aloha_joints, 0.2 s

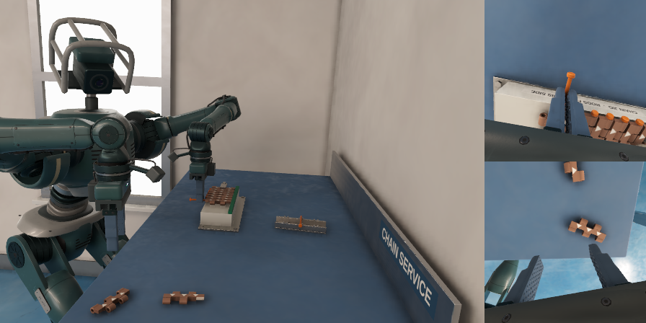R joints 128 61 -118 102 -72 92 2, 441 -330 119, 2 0 -100, 56 -83 1, 64. L joints 115 39 -106 124 -75 80 -77, 352 119 56, 2 0 -100, -38 93 -1, 4. Torso joints 256. Base. Camera 968 -861 446, -42 88 -23, 89 45 5
[1.999, 0.679, -1.845, 2.161, -1.308, 1.391, -1.341, 0.03, 2.239, 1.070, -2.061, 1.773, -1.261, 1.601, 0.041, 0.58, 0.256, 0.000, 0.000, 0.000]

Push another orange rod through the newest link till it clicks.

[2.000, 0.678, -1.845, 2.162, -1.307, 1.391, -1.341, 0.15, 2.239, 1.070, -2.060, 1.773, -1.261, 1.602, 0.041, 0.58, 0.256, 0.000, 0.000, 0.000]
